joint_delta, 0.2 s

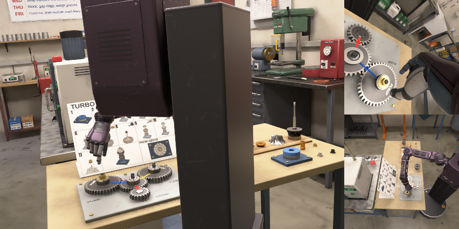R joints 70 74 -105 107 105 -42 -90, 369 -262 122, 23 -9 -97, -23 96 -15, 24, tips 12 14 105, 13 64 105, 5 37 62, -9 35 54, -18 33 49. Torso joints 846. Base. Camera -259 560 475, 39 -89 -22, -92 -39 -8

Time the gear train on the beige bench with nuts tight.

R511554483622294544602501t500500500i500500500m500500500r500500501l500500500 B500500500
